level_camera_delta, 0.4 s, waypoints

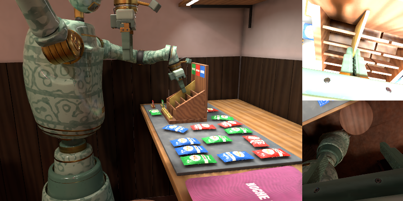R -68 24 720, 0 100 0, 2 0 -100, 110. L 167 232 1252, 34 94 5, 15 0 -99, 3. Base. Camera 1179, 0 22 98, 100 2 0

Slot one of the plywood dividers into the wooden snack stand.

R500500500 L500500500501500499523 B500500500
